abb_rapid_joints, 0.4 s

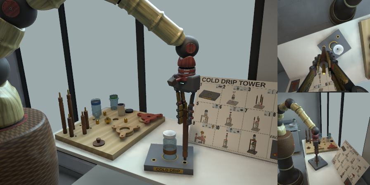R joints 36 35 22 73 0 50 -36, 583 -407 1027, 0 0 -100, 0 100 0, 20. Torso joints 338. Base. Camera -122 -916 1403, 64 71 -29, 73 -68 -4
MoveAbsJ [36.4,34.5,22.2,73.1,0.0,49.9,-36.2], vmax, fine, tool0;
g_MoveTo 19.7;
Set_torso [337.8];
Set_base [0.0,0.0,0.0];

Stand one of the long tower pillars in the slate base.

MoveAbsJ [36.3,34.3,22.3,73.4,0.0,49.8,-36.1], vmax, fine, tool0;
g_MoveTo 10.0;
Set_base [0.2,0.0,0.0];
